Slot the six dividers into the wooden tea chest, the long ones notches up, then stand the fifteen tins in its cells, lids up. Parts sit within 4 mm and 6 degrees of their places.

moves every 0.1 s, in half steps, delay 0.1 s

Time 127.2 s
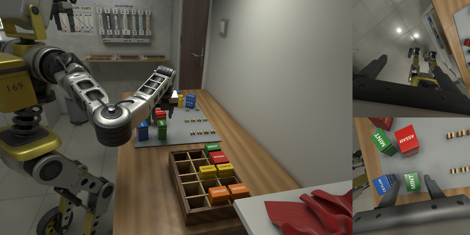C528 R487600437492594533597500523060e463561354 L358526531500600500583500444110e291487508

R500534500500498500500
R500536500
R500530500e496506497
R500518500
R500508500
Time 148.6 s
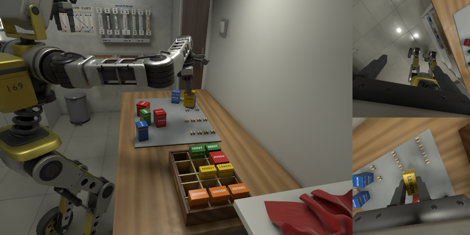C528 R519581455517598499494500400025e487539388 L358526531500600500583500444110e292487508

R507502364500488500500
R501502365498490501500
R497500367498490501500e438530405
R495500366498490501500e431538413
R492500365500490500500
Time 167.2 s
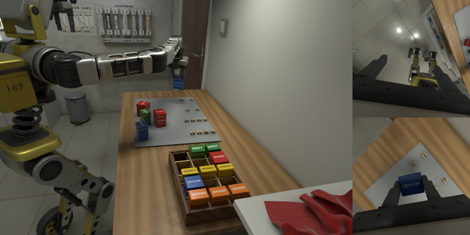C528 R509581525514594532592499461049e484540438 L358526531500600500583500444110e292487508

R550500375499556503500
R551502373500558500500
R549502373500558500500
R548502372498558501500e506494409
R546500372498556501500
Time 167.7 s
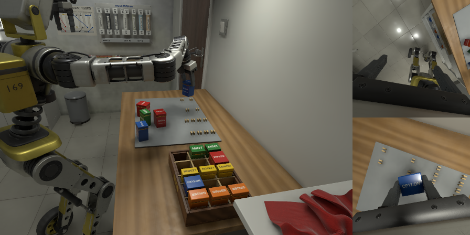C528 R523581491528594520559500419049e490539410 L358526531500600500583500444110e292487508

R544500371500556500500
R541500370500558500500
R538500369498558501500
R534500369498556501500
R531500368500556500500
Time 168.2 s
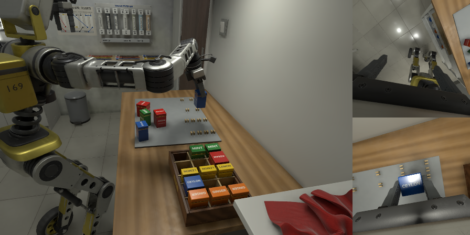C528 R533581459534594505515500401049e488541392 L358526531500600500583500444110e292487508

R526500366500558500500
R523500366498558501500
R520500367498556501500
R517500366500556500500
R514500365500558500500
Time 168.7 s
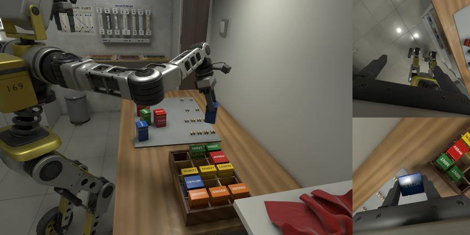C528 R540581419531594485457500410049e479543371 L358526531500600500583500444110e292487508

R511500367500558500500
R509500368498556501500
R506498367498556501500
R504498368500556500500e478510473 Le501500502
R505500370499556498500e482512480
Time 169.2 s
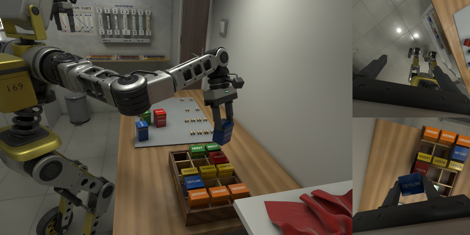C528 R543581382518594472416500445049e472545361 L358526531500600500583500444110e292487508

R505508374499554498500
R506516385498550501500
R503524421498534501500
R502530462499516498500
R500520487
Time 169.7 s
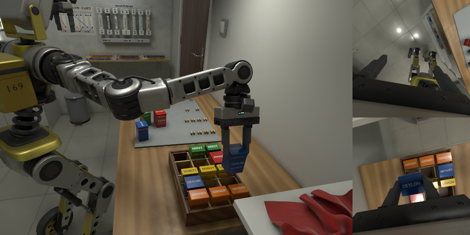C528 R544586358507594467402500479049e470546359 L358526531500600500583500444110e291487508

R501506497
R501500502500500500500
hold
R501502502
R501514502
R501530502
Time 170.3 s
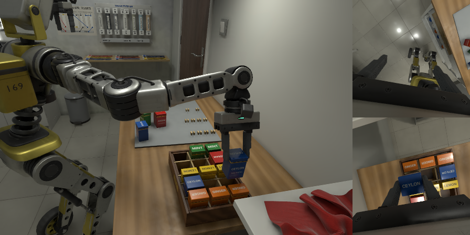C528 R544587357507594467402500480049e470546359 L358526531500600500583500444110e292487508

R500546500
R500556500
R500560500
R500558500
R501550502
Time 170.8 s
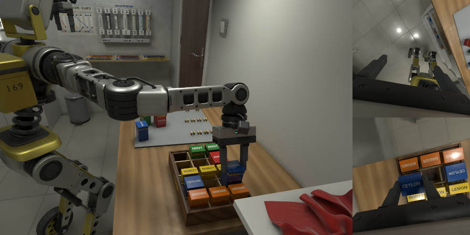C528 R544600357507594466402500480049e470546358 L358526531500600500583500444110e292487508

R501538502e503508505
R500520500
hold
hold
hold
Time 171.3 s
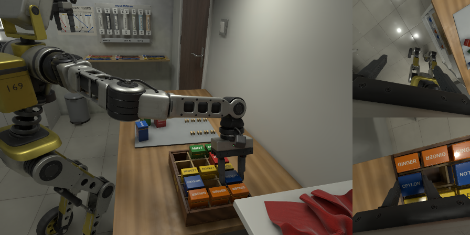C528 R544608357507594467402500480049e470547359 L358526531500600500583500444110e291487508

R498500501500500500511
hold
hold
hold
R500496500500500500509
R500480500
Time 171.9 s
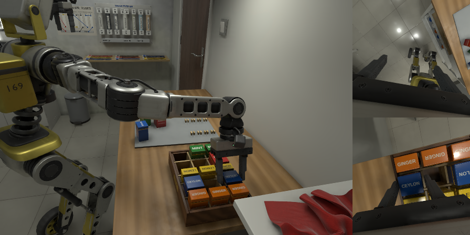C528 R544608357507594467402500480060e470547359 L358526531500600500583500444110e291487508

R497460504501498502500
R480440523504486503500
R459432545508470503500
R436456567512456503500e451512457
R419486586514444507500e447520458
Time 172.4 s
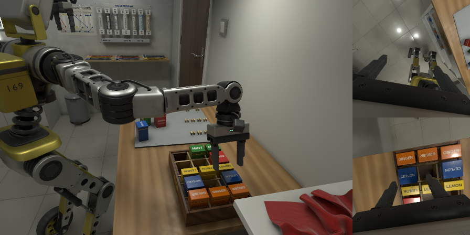C528 R539597362510595470405500469069e466547355 L358526531500600500583500444110e292487508

R412500594516440510500
R408502596515440513500
R407504594514438516500e472510482
R407504594512438516500e482512489
R405502595510438517500e494508496
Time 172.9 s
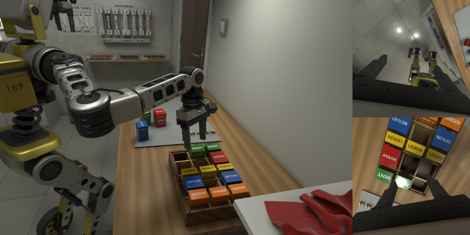C528 R516595386512599489435500424069e455550346 L358526531500600500583500444110e292487508

R403502596510438517500e507500506
R404502593507438521500e518500509
R404502591506438522500e532496521
R404502591503440521500e545492530
R404502591500440520500e560484543
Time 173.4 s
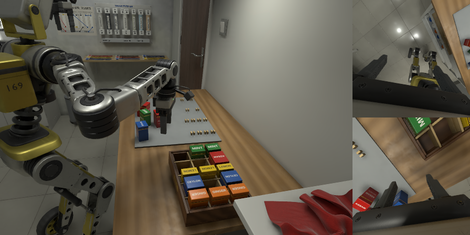C528 R491595411499600499487499401069e457551348 L358526531500600500583500444110e291487508

R406504588500440520500e568482561
R412510581498444519500e570482564
R438520556498460514500
R463530530500478509500
R483522515500490504500
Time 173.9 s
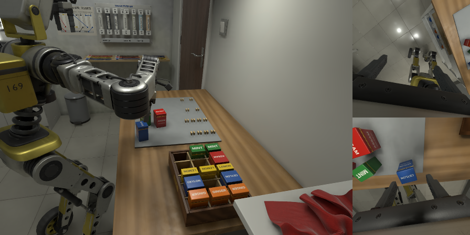C528 R468597431486599494536499407069e474546363 L358526531500600500583500444110e292487508

hold
hold
hold
R501512497
R501526497
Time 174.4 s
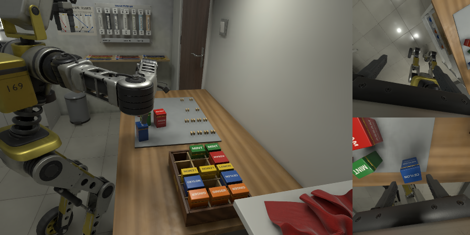C528 R466600433484598493540500408069e475546365 L358526531500600500583500444110e292487508

R499532498
R499530498
R499520498
R499508498500500500460
R500502500500502500460
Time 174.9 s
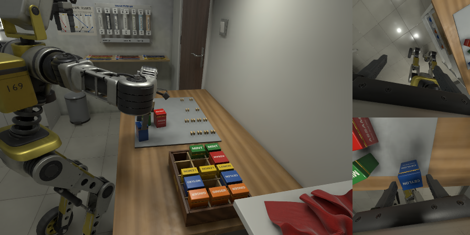C528 R466607433484598493540500408069e475546365 L358526531500600500583500444110e292487508

R500500500500500500460
R500500500500500500490
R500498500500500500490
R500482500502500499490
R500458500
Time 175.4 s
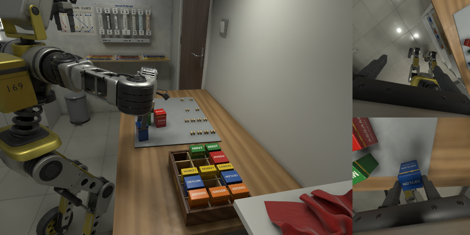C528 R466607433484598493539500408049e475546364 L358526531500600500583500444110e292487508

R501422502500500500500
R504394498498502501500
R517394479498514501500
R534410455500528500500
R552448432501544502500
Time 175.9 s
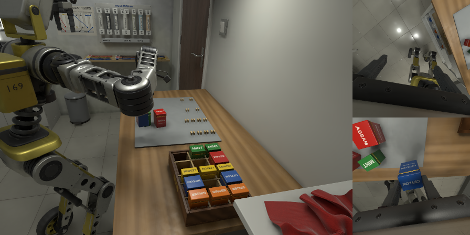C528 R468583430484599495533500406049e472546361 L358526531500600500583500444110e292487508

R567482416499556503500
R574498408498562501500e434496440
R576502407497562499500e433468445 Le500500500
R575500405497562499500e435446455
R577500405499562498500e446434470
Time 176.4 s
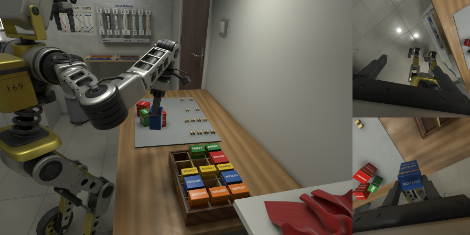C528 R487579407482598504481500402049e455542347 L358526531500600500583500444110e292488508

R579500405499562498500e460448481
R579500405499562498500
R579500405497562499500
R577500405497562499500
R578502406497562499500e515500508
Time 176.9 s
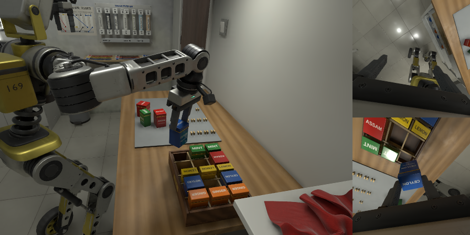C528 R506579384486598512434500425049e450535344 L358526531500600500583500444110e291487508

R579504405499562498500e524504513
R578510406499562498500e535504519
R570516414497556499500
R547526440497538499500
R525532468497520499500
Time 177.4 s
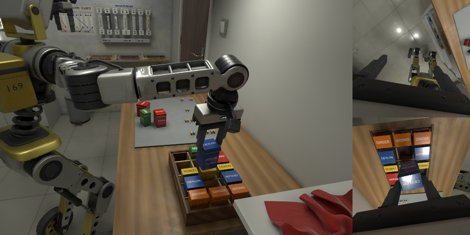C528 R527581358495598518403500474049e458535349 L358526531500600500583500444110e291487508

R510524489
hold
hold
R499498498500502500500
hold
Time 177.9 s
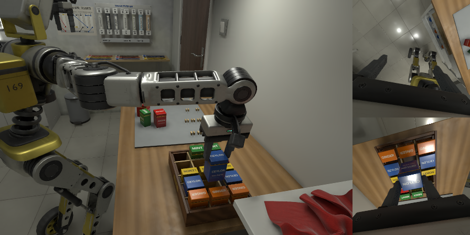C528 R529585356497598517402500479049e459536349 L358526531500600500583500444110e291487508

hold
R502504499
R502510499
R502518499
R500526500
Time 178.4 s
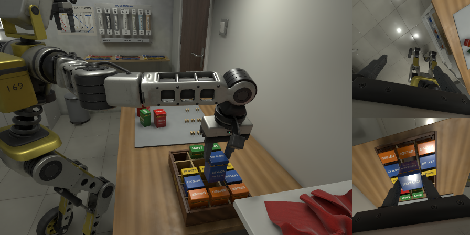C528 R529586356497598517402500480049e459536350 L358526531500600500583500444110e291487508

R500536500
R500546500
R500552500
R500552500
R500542500e500516500
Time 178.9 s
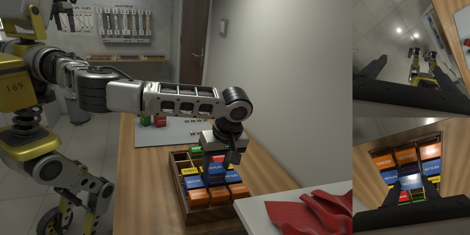C528 R529597356497598517402500480049e459538349 L358526531500600500583500444110e291487508

R500528500
R500514500
hold
hold
hold
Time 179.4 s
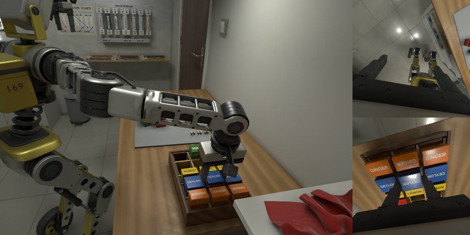C528 R529604356497598517402500480049e460540350 L358526531500600500583500444110e292488508

R500500500500500500511
hold
hold
hold
R498490501500500500516
R499470503
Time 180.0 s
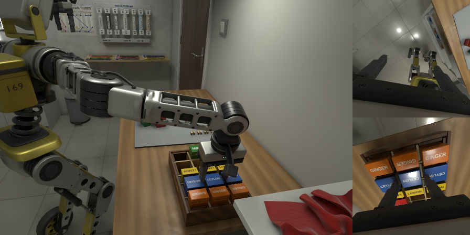C528 R529604356497598517402500480060e460540350 L358526531500600500583500444110e292488508

R488458526497488499500
R470460567493468499500
R456472600490452498500
R450488616489446496500e488494493
R448498621491444495500e496504497
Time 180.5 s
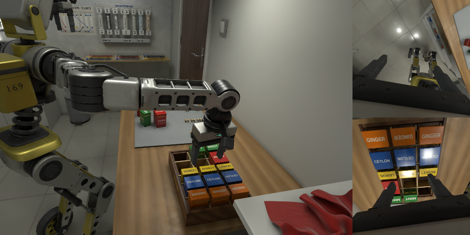C528 R524595368495599512408500460076e456536347 L358526531500600500583500444110e292487508

R448500621493444494500
R448500621492442493500
R449500623494442492500
R450500625494444492500
R450502625496444491500
